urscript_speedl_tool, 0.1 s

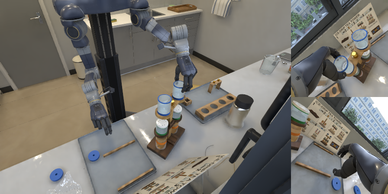R -199 637 509, 18 91 -38, 40 -42 -81, 50, tips 15 14 124, 24 80 125, 6 79 125, -10 40 66, -21 39 60. L 161 450 616, -7 100 -2, -39 -1 92, 50, tips 14 -13 124, 23 -79 125, 7 -77 125, -10 -43 56, -22 -42 51. Base. Camera 800, -1 64 77, 100 1 0

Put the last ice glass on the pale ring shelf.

speedl(in_tool([-0.091, -0.029, 0.086, 0.40, 0.01, -0.09]), a=5) # right
rq_move(72) # right
set_thumb([-0.001, -0.070, 0.000]) # right
set_index([0.000, 0.070, 0.000]) # right
set_middle([0.000, 0.070, 0.000]) # right
set_ring([0.000, 0.000, 0.000]) # right
set_little([0.000, 0.000, 0.000]) # right
speedl(in_tool([0.005, -0.002, 0.001, 0.01, 0.00, -0.04]), a=5) # left
rq_move(160) # left
set_thumb([-0.001, 0.115, 0.020]) # left
set_index([0.008, -0.058, 0.014]) # left
set_middle([-0.001, -0.044, 0.013]) # left
set_ring([0.000, 0.000, 0.000]) # left
set_little([0.000, 0.000, 0.000]) # left
set_base([0.000, 0.000, 0.00])
